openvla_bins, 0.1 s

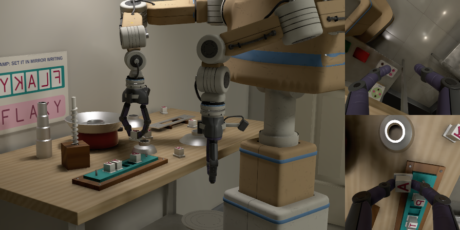R -121 57 1694, -2 98 21, 88 11 -46, 21, tips 0 -18 146, 0 19 146. L 96 144 1298, -1 98 21, 2 21 -98, 41, tips 0 29 146, 0 -28 146. Base. Camera 1280, 1 -98 -21

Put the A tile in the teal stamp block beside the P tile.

127 130 119 128 130 128 12 128 128 128 128 128 128 127 128 128 128 128 128 83 128 128 128 128 128 128 128 128 128
